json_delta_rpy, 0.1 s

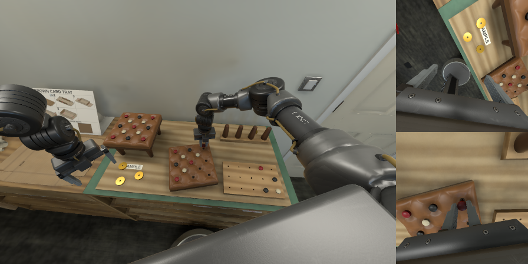R 572 -182 101, 0 1 -100, -15 -99 -1, 22. L 440 271 284, 0 0 -100, 48 -88 0, 110. Base. Head -16 49. Camera 126 -21 749, 63 -18 -75, -27 -96 0

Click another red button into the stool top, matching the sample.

{"right": {"position": {"x": -0.4, "y": -0.9, "z": -2.6}, "grip": 0.00}}
